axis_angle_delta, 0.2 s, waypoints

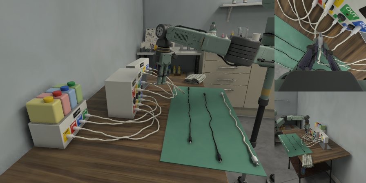R 757 -100 914, 9 3 -100, 30 -95 0, 14. Base. Camera 957 809 1229, -8 -92 -37, -99 10 -4

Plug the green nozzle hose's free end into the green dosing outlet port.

position: 1.2 -1.1 -0.1; rotation: -0.03 0.01 -1.00 8.8; gripper: 0.0
base: 0.0 0.0 0.0
